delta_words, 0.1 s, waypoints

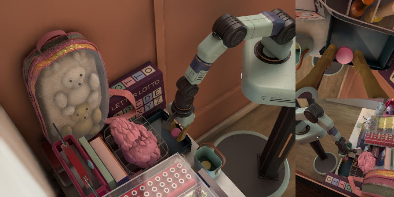R 35 1033 618, -15 98 -10, -58 0 82, 33. Camera 1124, -5 80 59, 100 6 0

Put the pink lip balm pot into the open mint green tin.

R right 30 up 30 near 30 tipaway 0 close 10
